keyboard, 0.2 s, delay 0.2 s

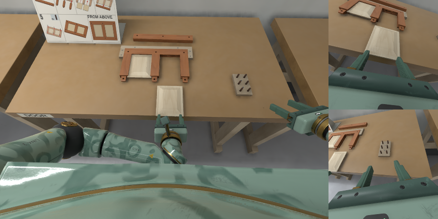R 406 462 259, -19 58 79, 97 0 23, 60. L 23 572 264, 0 51 86, 100 0 0, 76. Base. Camera 1469, 0 88 47, 100 0 0

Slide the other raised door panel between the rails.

L> f1
